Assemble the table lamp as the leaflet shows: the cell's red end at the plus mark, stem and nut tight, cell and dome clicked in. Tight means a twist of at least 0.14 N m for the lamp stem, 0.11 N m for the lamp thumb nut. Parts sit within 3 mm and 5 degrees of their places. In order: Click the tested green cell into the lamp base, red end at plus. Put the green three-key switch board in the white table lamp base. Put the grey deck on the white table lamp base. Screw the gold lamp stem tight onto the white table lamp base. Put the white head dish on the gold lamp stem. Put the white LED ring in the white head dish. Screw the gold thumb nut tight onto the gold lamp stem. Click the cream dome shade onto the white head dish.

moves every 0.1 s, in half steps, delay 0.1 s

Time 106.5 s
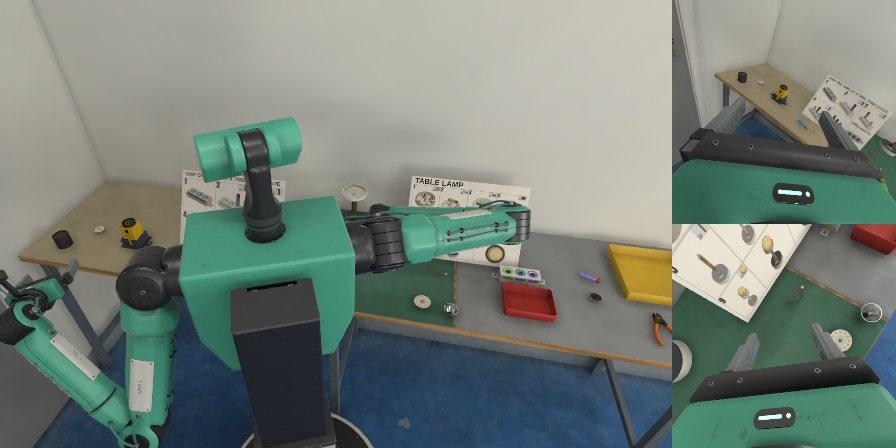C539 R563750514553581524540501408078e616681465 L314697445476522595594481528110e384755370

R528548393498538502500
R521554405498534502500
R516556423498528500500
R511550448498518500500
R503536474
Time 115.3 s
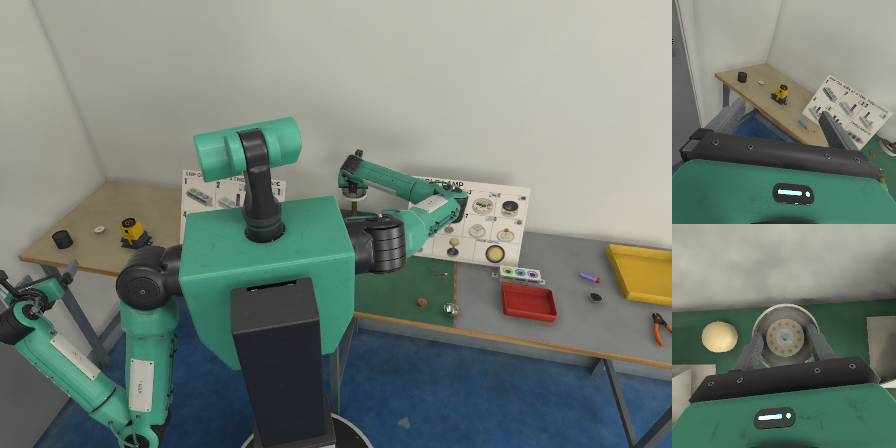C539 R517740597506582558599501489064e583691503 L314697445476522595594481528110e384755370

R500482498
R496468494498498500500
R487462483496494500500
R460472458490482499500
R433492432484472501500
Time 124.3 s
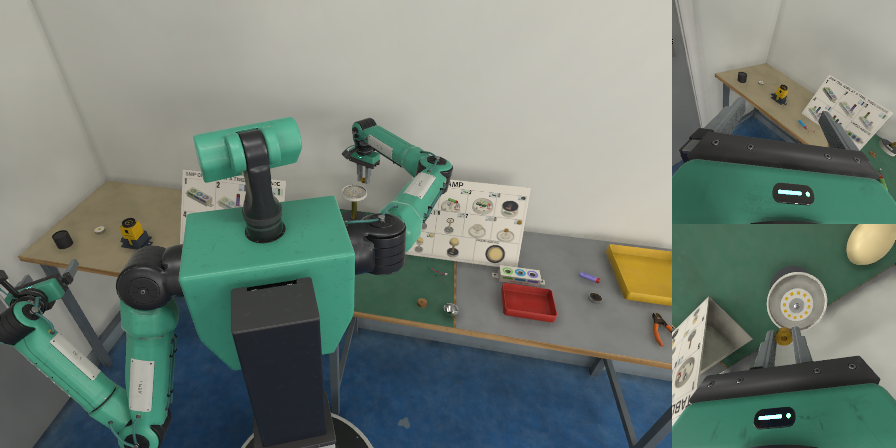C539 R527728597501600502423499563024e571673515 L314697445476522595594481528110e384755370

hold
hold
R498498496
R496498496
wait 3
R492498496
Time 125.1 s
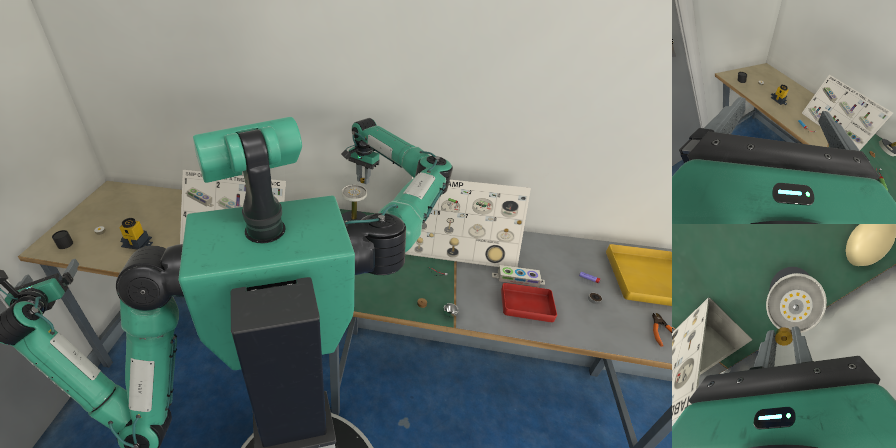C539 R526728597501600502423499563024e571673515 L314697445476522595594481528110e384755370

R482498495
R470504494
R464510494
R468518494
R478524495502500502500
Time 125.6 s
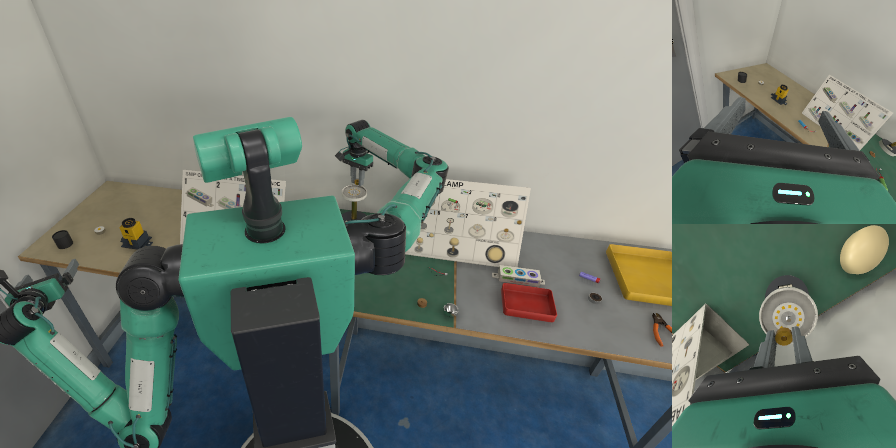C539 R519731596501600502423499563024e568675516 L314697445476522595594481528110e384755370

R490526497
R498522498
R502518498
R502514498
R500508498
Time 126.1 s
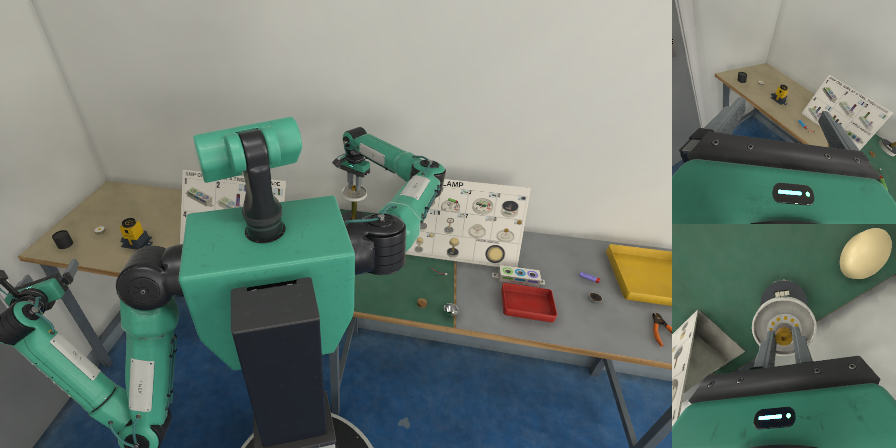C539 R518737596500600502423498563024e567677516 L314697445476522595594481528110e384755370

R500504498
hold
hold
R500500496500544500500
R500500498500588500500
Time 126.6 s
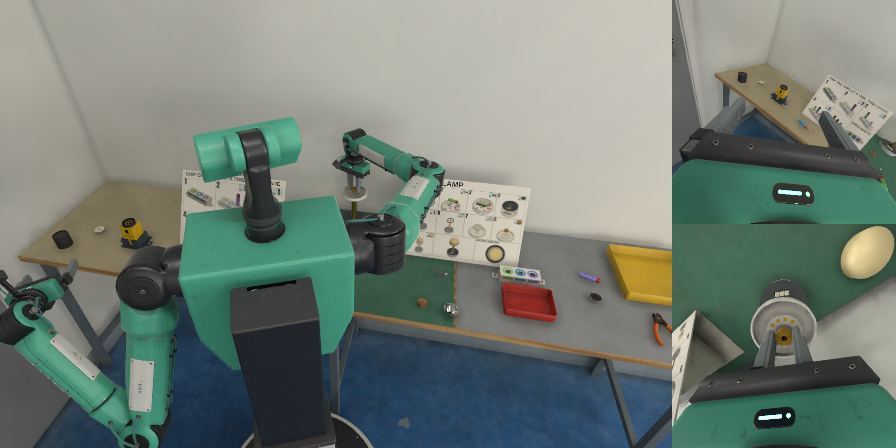C539 R518738596500600503425498566024e567678516 L314697445476522595594481528110e384755370

R500500498500606502500
R500500496500606502500e498500502
R500502496500608502500
R500502496500608500500
R500502496498608500500
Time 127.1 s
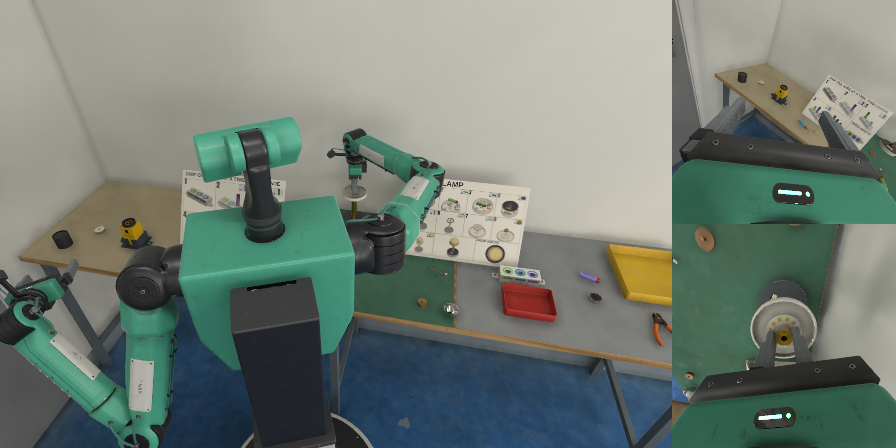C539 R518738597500600503522497598024e567678516 L314697445476522595594481528110e384755370

R500502496498606502500
R500502496500608502500
R500502496500608500500
R500502496498606500500
R500502496498606502500
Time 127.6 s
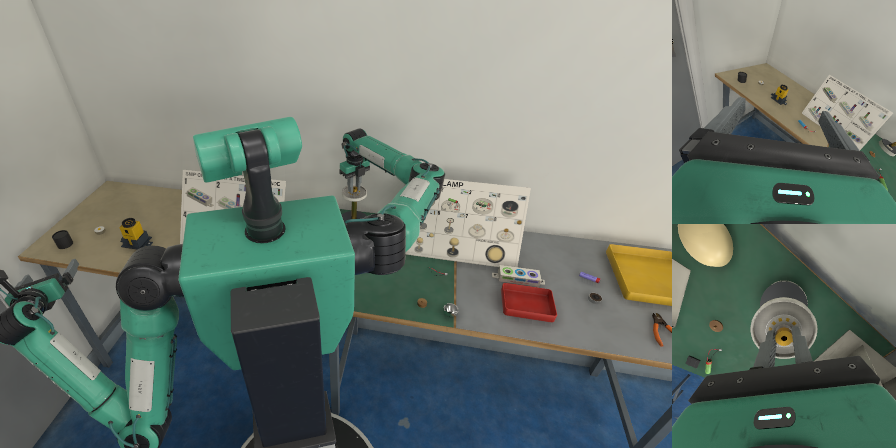C539 R518738597500600503589499545024e567680516 L314697445476522595594481528110e384755370

R500502494498608502500
R500502494498608500500
R500502496498608500500
R500502496500608500500
R500502494500608500500
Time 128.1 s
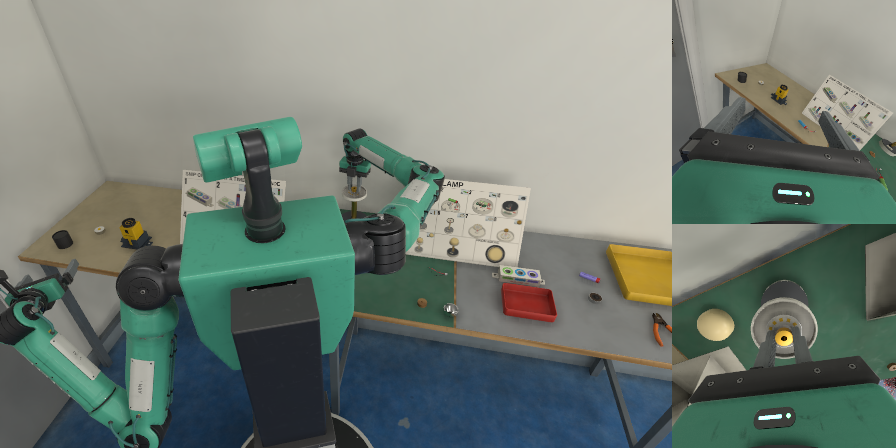C539 R518738597500600503581502442024e567682516 L314697445476522595594481528110e384755370

R500502496498608502500
R500502496498608502500
R500502496498606500500
R500502496500606500500
R500502496500608500500
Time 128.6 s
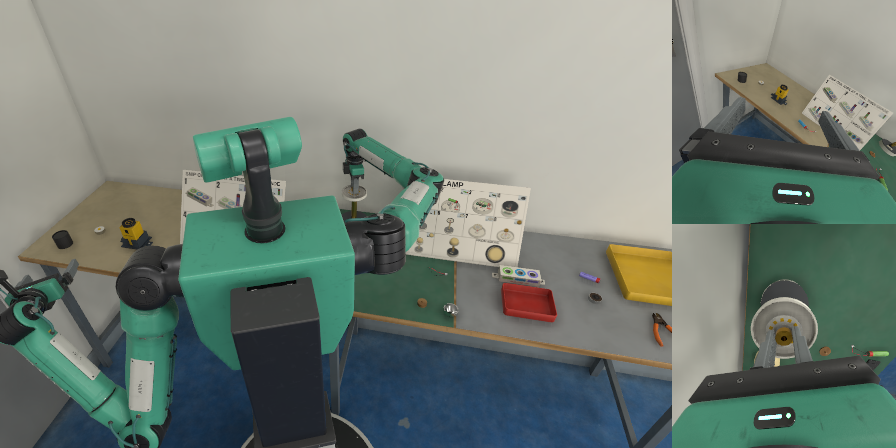C539 R518738597500600503496503400024e566684515 L314697445476522595594481528110e384755370

R500502496498608502500
R500502496498600502500
R500502496500562500500
R500502496500524500500
hold
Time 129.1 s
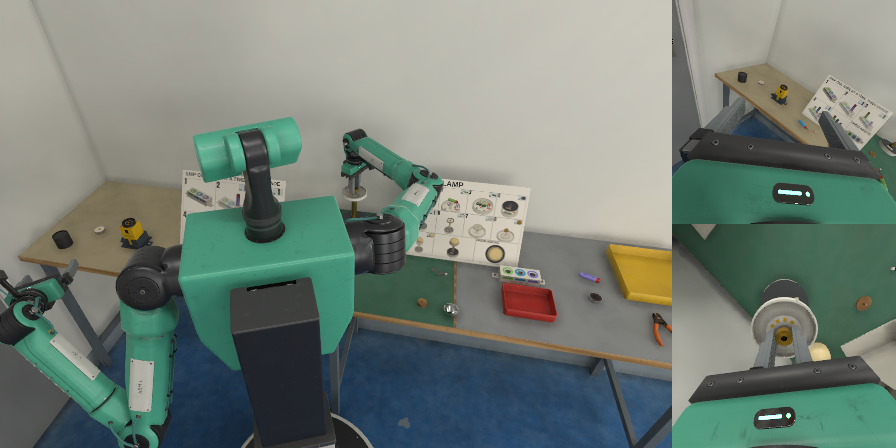C539 R518738597500600503434502425024e566685515 L314697445476522595594481528110e384755370

hold
R500500496500498500515
R500498496500490500510
R500498498500456500500
R500496498500418500500
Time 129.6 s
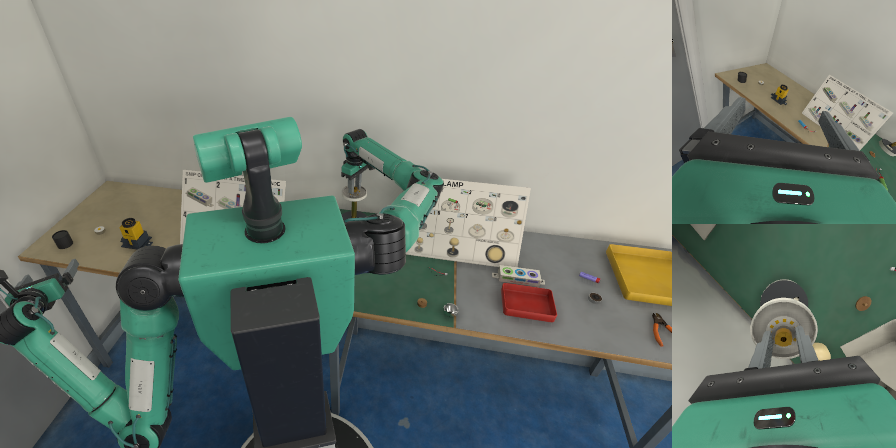C539 R518738596500600503444502417034e566685515 L314697445476522595594481528110e384755370

R500496498500398500500
R500496498500394500500
R500498498502394500500
R500498498502394500500
R500498498500394498500
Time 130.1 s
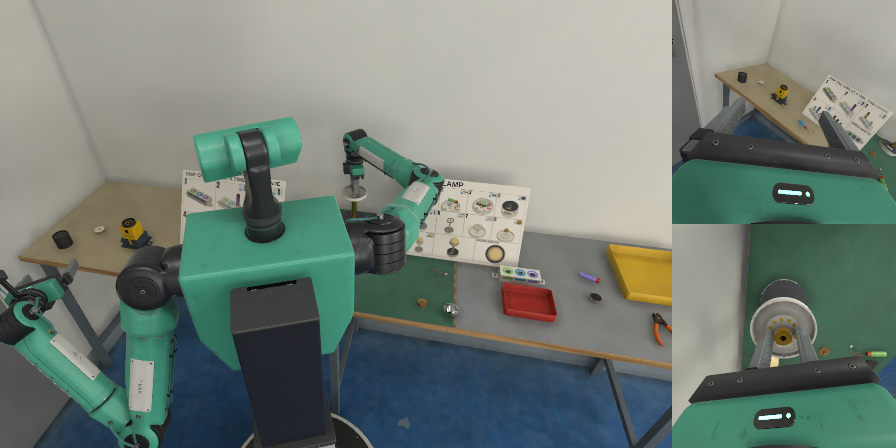C539 R518738596500600503536503407034e567683515 L314697445476522595594481528110e384755370

R500498498500394498500
R500498498500394500500
R500496498502396500500
R500496498502396500500
R500498498500394500500
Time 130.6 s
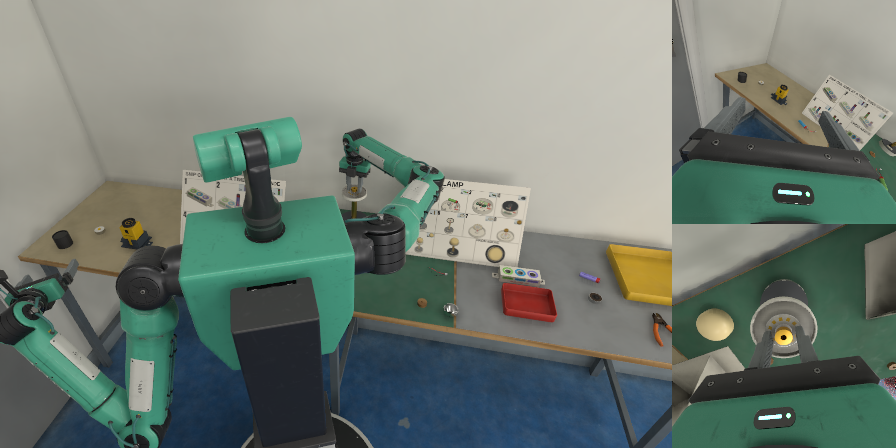C539 R518738596500600503597501477034e567681516 L314697445476522595594481528110e384755370

R500498498500394500500
R500498498500396500500
R500498498500396500500
R500498498500394500500
R500498496502394500500
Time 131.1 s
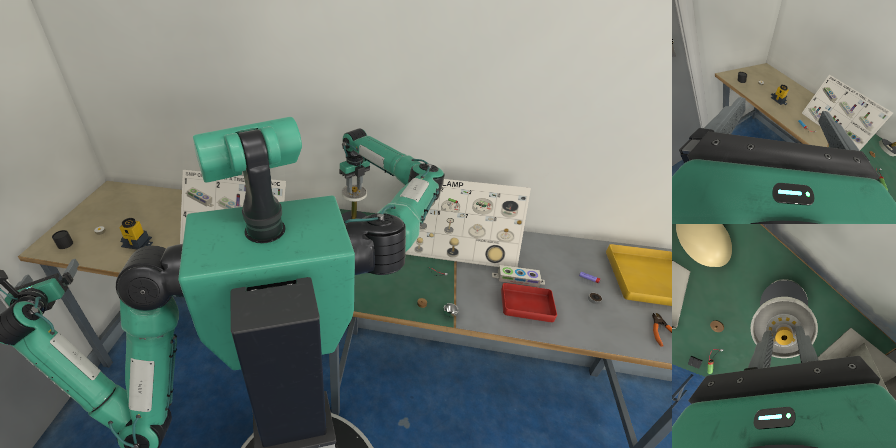C539 R518738596500600502580499560034e567680516 L314697445476522595594481528110e384755370

R500498498502394500500
R502498498500394500500
R502498498500394500500
R500498498500394500500
R500498498500394500500
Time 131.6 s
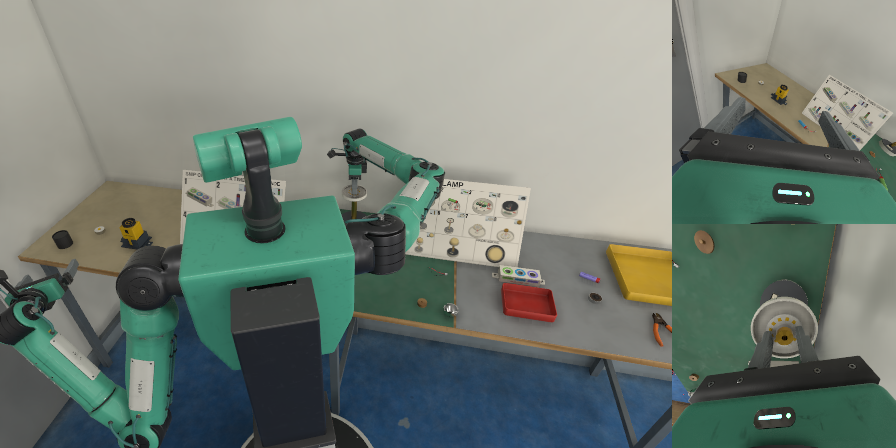C539 R518738596500600502486498599034e567679516 L314697445476522595594481528110e384755370

R500498498500396500500
R500498496500402500500
R500498498500438500500
R500498498500476500500
hold
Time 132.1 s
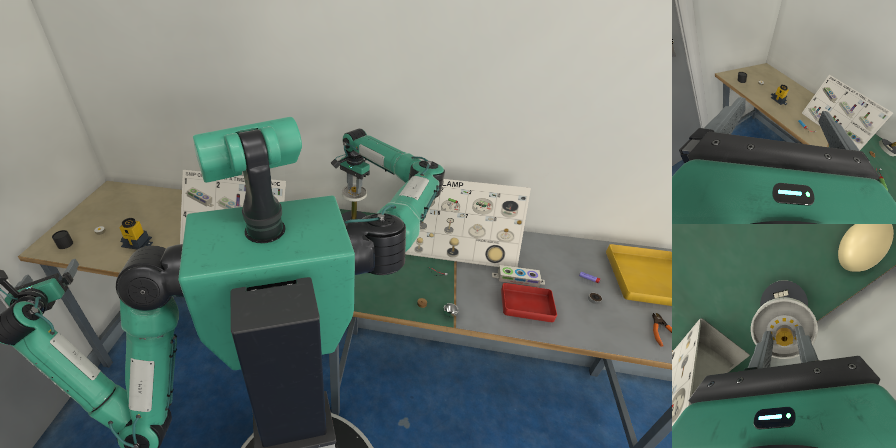C539 R518738596500600502427499569034e567678516 L314697445476522595594481528110e384755370

R500498498500500500466
hold
hold
hold
R500498498502508500500
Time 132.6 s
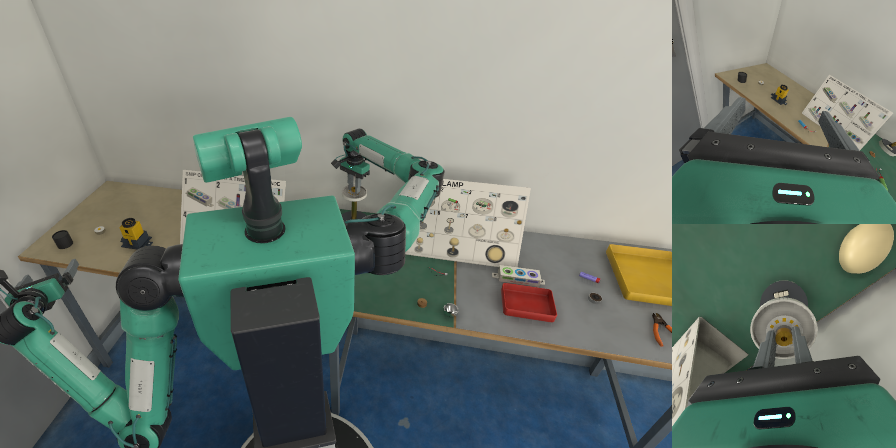C539 R518738596500600502427499569024e567678516 L314697445476522595594481528110e384755370

R500498498502544500500
R500498498500582500500
R502498498500602500500
R502500496500606500500
R502500496500606500500
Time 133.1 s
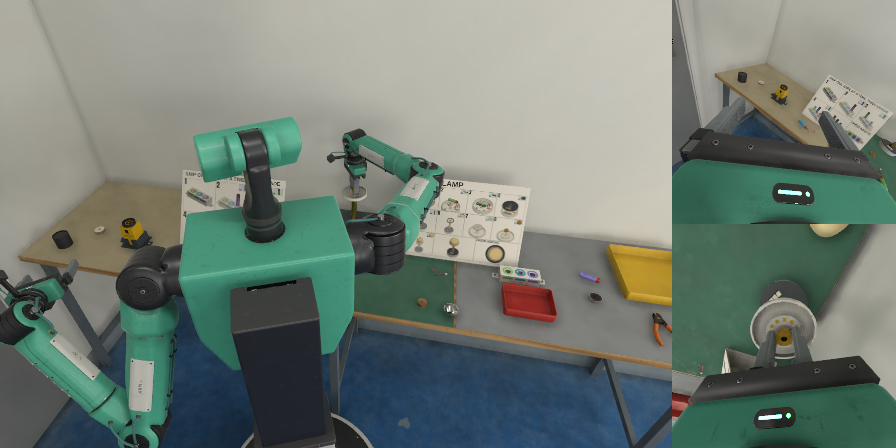C539 R518738597500600502489498599024e567679516 L314697445476522595594481528110e384755370

R502500496500604500500e498502500
R500500496500606502500
R500500496500606502500
R502500496498606500500
R502502496498604500500
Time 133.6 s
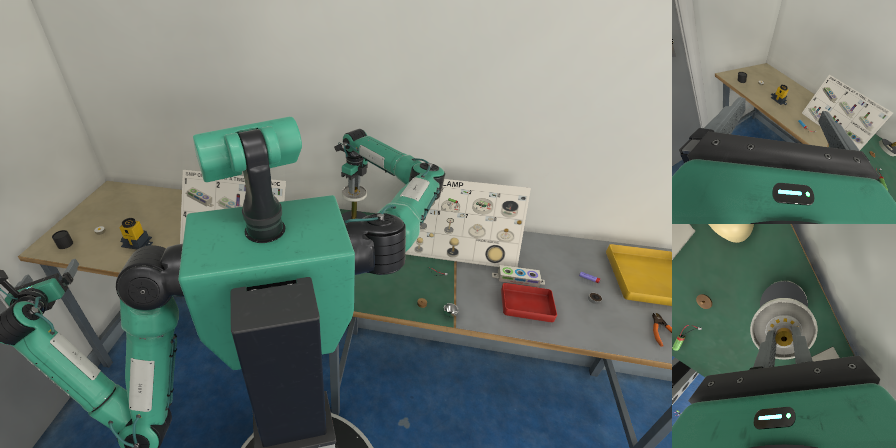C539 R518738597500600503576498565024e567680516 L314697445476522595594481528110e384755370

R500502496498606500500
R500500496500606500500
R500500494500606502500
R500500494500604502500
R500502496498606502500
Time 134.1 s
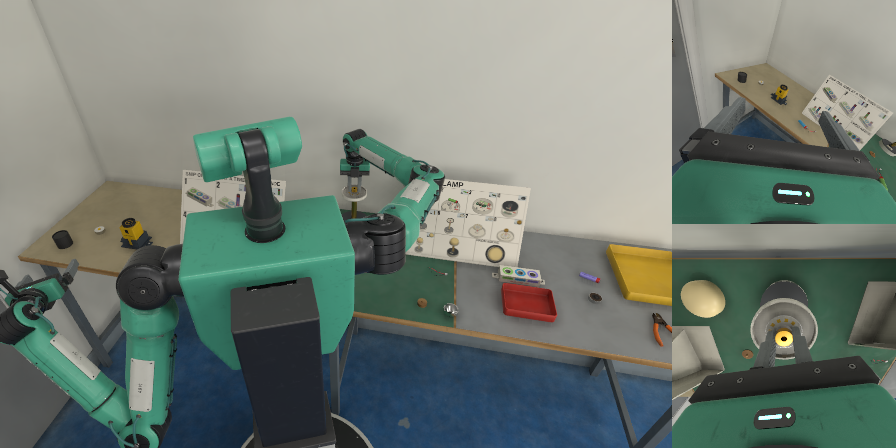C539 R518738597500600503599501483024e567681516 L314697445476522595594481528110e384755370

R500502496498606502500
R500502496498606500500
R500500496498604500500
R498500496498604500500
R498500496500606500500
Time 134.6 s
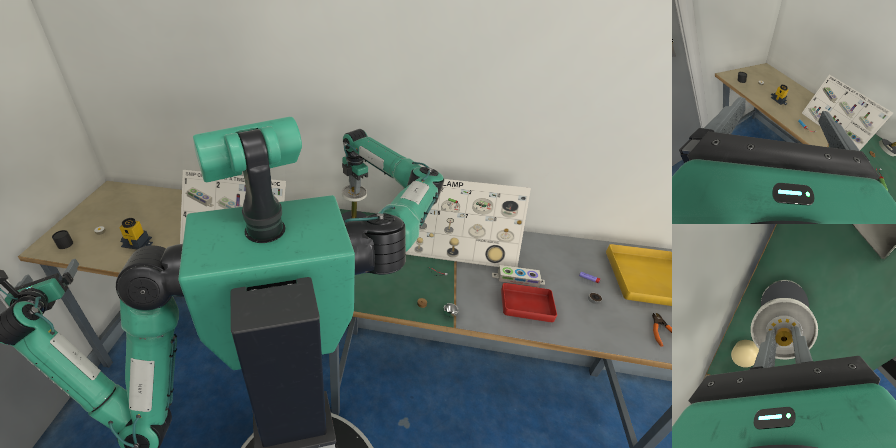C539 R518738597500600503533503406024e566683515 L314697445476522595594481528110e384755370

R498500496500606502500
R498500496500606502500e496502502
R500500496498606500500
R500500496498598500500
R498500496500562500500
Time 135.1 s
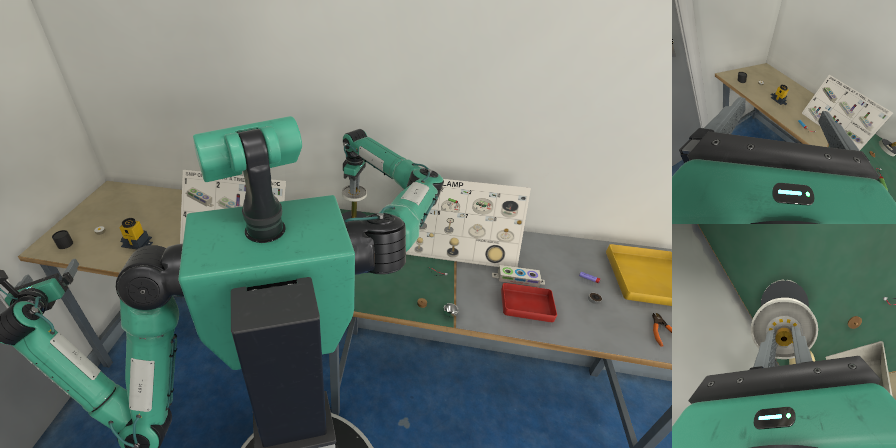C539 R518738596501600502442502419024e566684515 L314697445476522595594481528110e384755370

hold
hold
R500500498
R500500498500500502515
R500498498500500502510
R500498498500492500500
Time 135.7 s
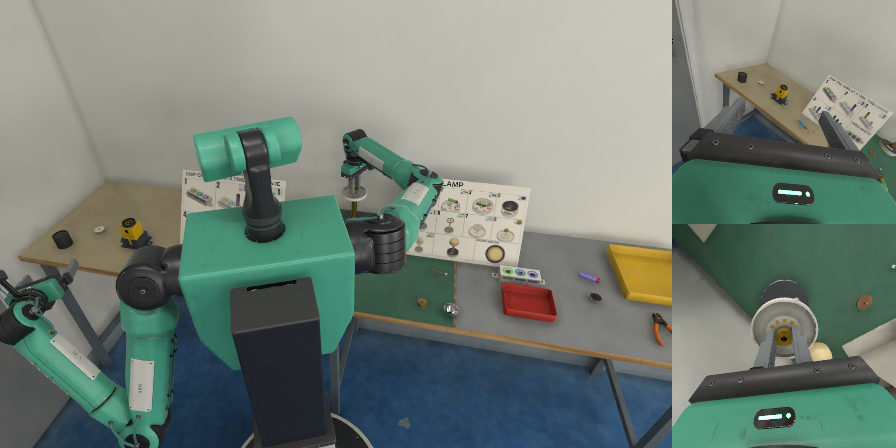C539 R518739596500600502433502425037e566685515 L314697445476522595594481528110e384755370

R500496498500456500500
R500496498500416500500
R500496498502398500500
R500496498502396500500
R500498498500394500500
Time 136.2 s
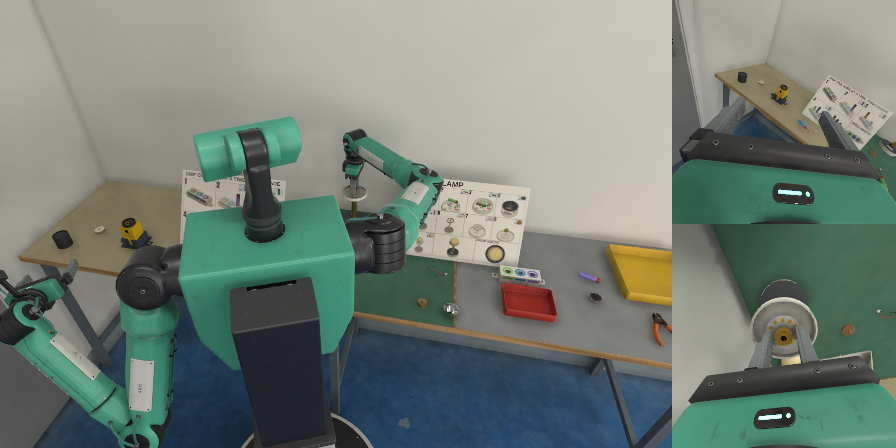C539 R518738596500600503478502403034e566684515 L314697445476522595594481528110e384755370

R500498498500394500500
R500498498502394500500
R500498498502394500500
R500498498502394500500
R500498498500394500500
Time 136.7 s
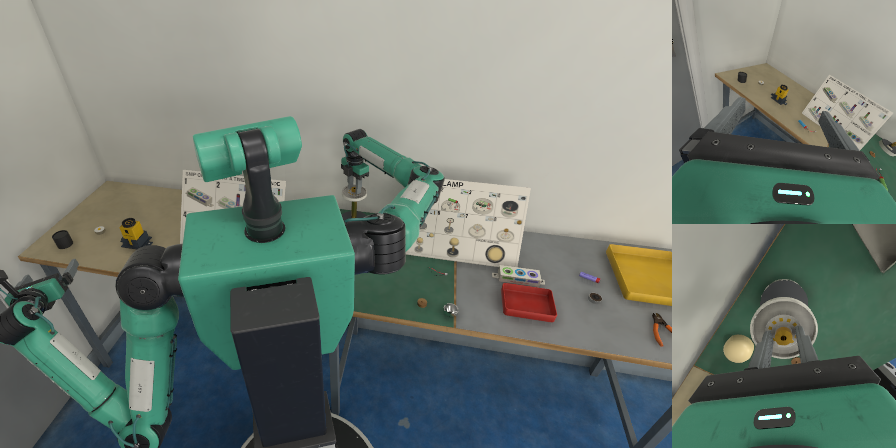C539 R518738596500600503575502434034e567682516 L314697445476522595594481528110e384755370

R500498498500394498500
R500498498502396500500
R500498496502396500500
R502498496500394500500
R500498498500394500500
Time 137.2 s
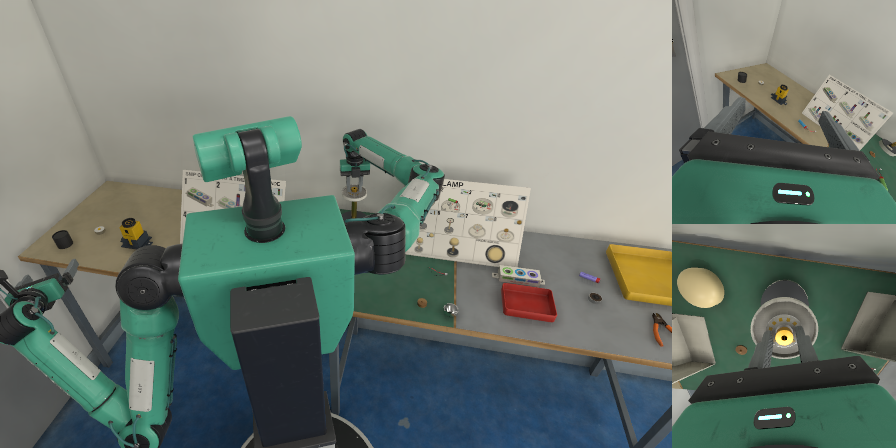C539 R518738596500600503597499525034e567680516 L314697445476522595594481528110e384755370

R500498498500394500500
R500496498502394500500
R500496498502394500500
R502498498500396500500
R502498498500396500500
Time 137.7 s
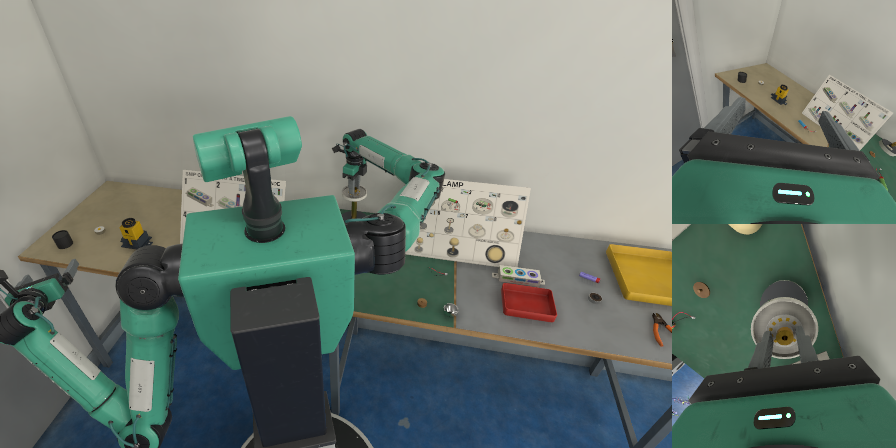C539 R518738596500600503533498594034e567679516 L314697445476522595594481528110e384755370

R500498498500396500500
R500498498500394500500
R500498498500394500500
R500498496502402500500
R500498496502438500500
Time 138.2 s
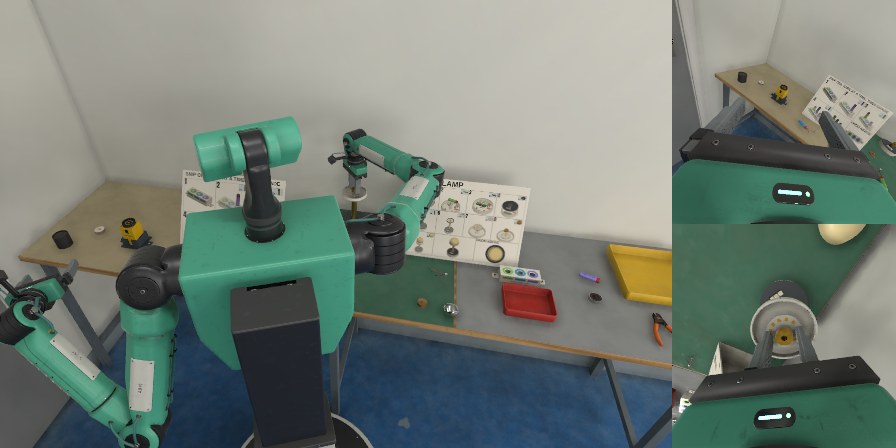C539 R518738597500600502449498586034e567678516 L314697445476522595594481528110e384755370

R502498498500476500500
hold
R500498498500500500466
hold
hold
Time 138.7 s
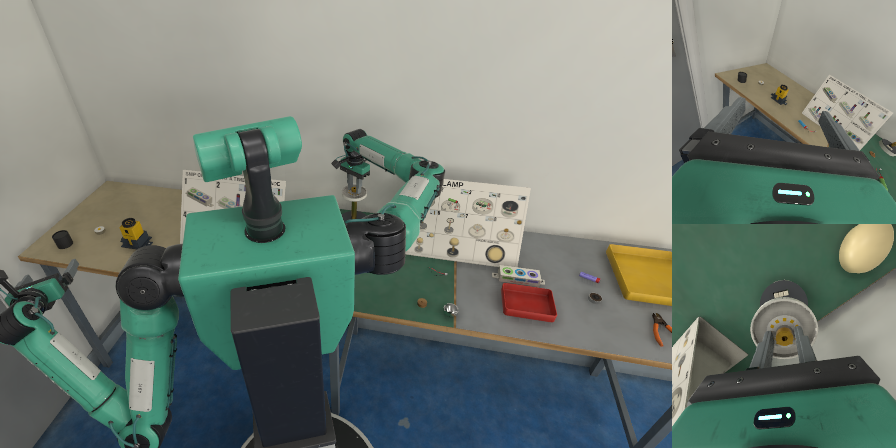C539 R518738596500600502427498569024e567678516 L314697445476522595594481528110e384755370

hold
R500498498500508500500
R500498498500544500500
R500498496500584500500
R500498496500602500500
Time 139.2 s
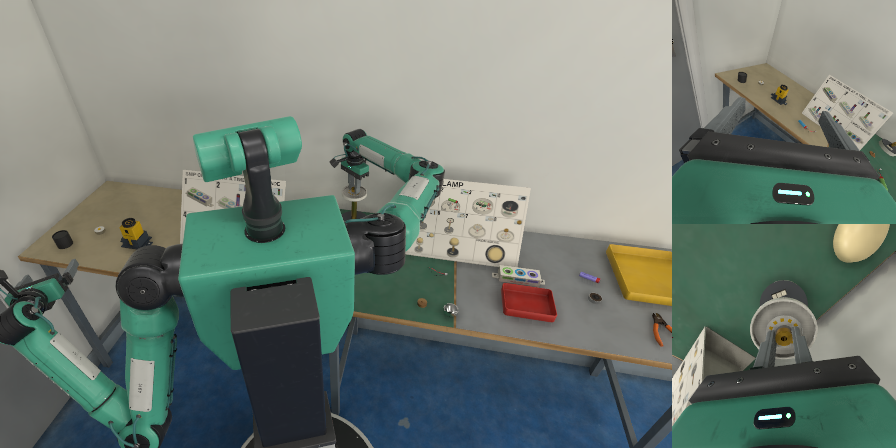C539 R518738597500600502444498583024e567678516 L314697445476522595594481528110e384755370

R500500496500606500500
R500500496500604500500
R500500496500606500500
R500500496498604502500
R500500496498604502500
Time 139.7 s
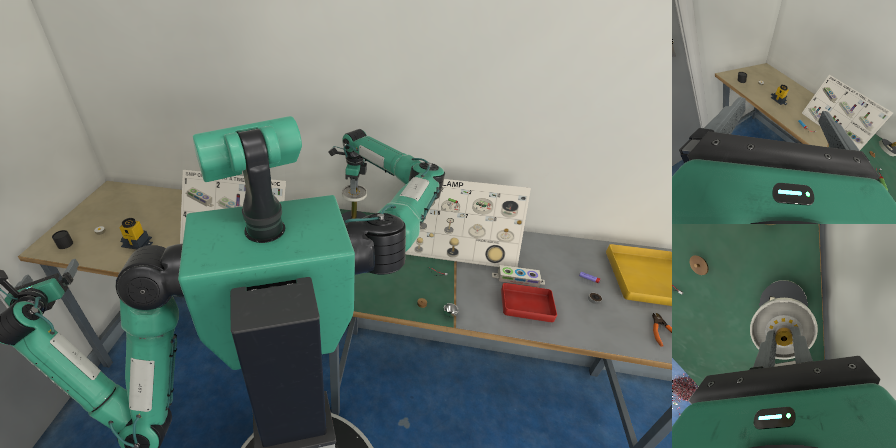C539 R518738597500600503537497593024e567679516 L314697445476522595594481528110e384755370

R500500496498606500500
R500500496500606500500
R500500496500606500500
R500500496498604500500
R500500496498606502500e496500502
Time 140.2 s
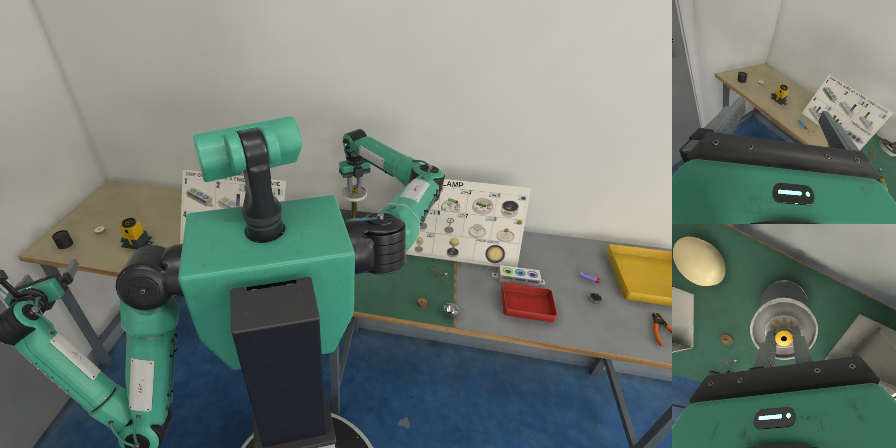C539 R518738597500600503599500513024e566681516 L314697445476522595594481528110e384755370

R500500496500606502500
R500500496500606500500
R500500496498606500500
R500500496498606502500
R500500496500604500500
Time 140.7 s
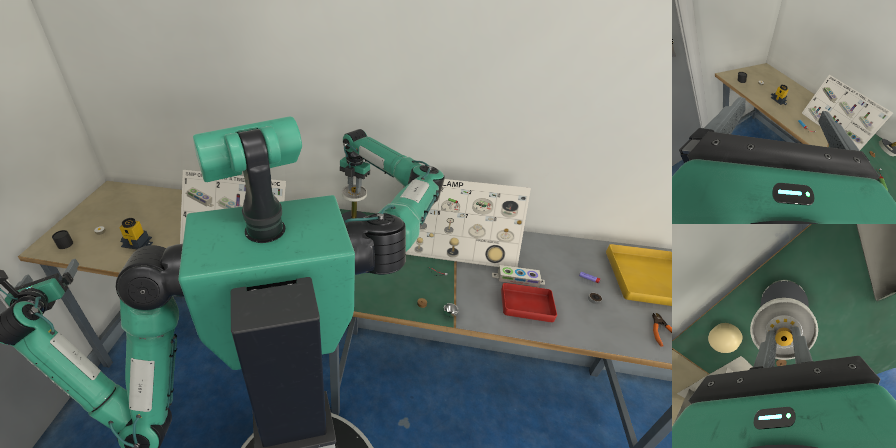C539 R518739597500600503573502432024e567681516 L314697445476522595594481528110e384755370

R500500496500606500500
R500500496500606500500
R500500496498606502500
R500500496498604502500
R500500496500606500500
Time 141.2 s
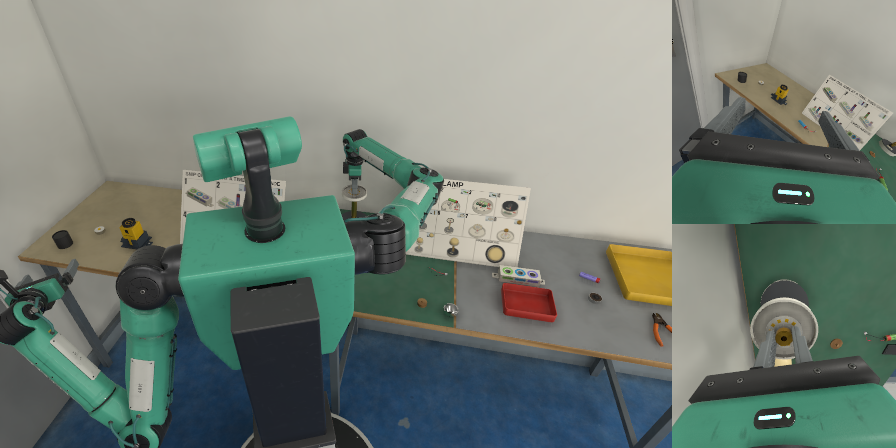C539 R518739597500600503485503401024e566683515 L314697445476522595594481528110e384755370

R500500496500598500500
R500500496500562500500
R500500498500524500500
hold
hold
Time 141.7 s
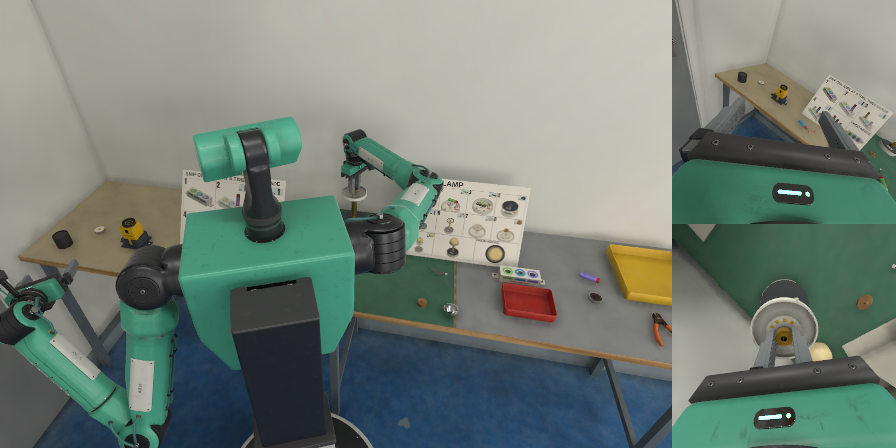C539 R518739597500600503434502425024e566685515 L314697445476522595594481528110e384755370

R500498496500500500514
R500498496500492500510
R500496498500456500500
R500496500500416500500
R500496500500398500500
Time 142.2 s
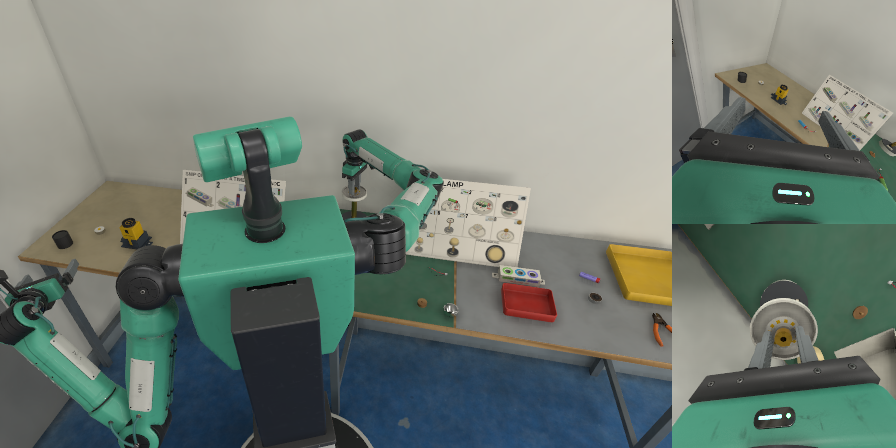C539 R518739596500600502451502413034e566685515 L314697445476522595594481528110e384755370

R500498498500396500500
R500498498502394500500
R500498498502394500500
R500496496500396500500
R500498498500396500500
